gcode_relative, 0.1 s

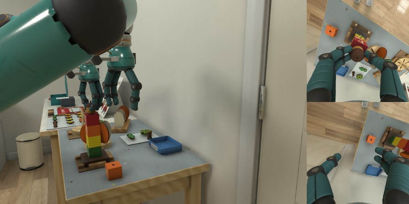R 472 -237 255, 0 0 -100, 0 100 0, 82, tips 0 -50 145, 12 49 147, -12 49 147. L 493 -11 213, 0 0 -100, -12 99 0, 27, tips 0 23 146, 12 -21 146, -12 -21 147. Base. Camera 130 -718 361, 68 71 -18, 72 -69 -2

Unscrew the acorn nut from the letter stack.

T1 G91 G1 X0.0 Y0.0 Z0.0 A0.0 B0.0 C0.0 S82.0
T2 G91 G1 X0.2 Y-0.4 Z-0.2 A-0.1 B0.0 C-11.4 S33.9
T2 M100 (thumb) 0.0 2.9 0.1
T2 M100 (index) 0.0 -2.3 0.0
T2 M100 (middle) 0.0 -2.7 0.1
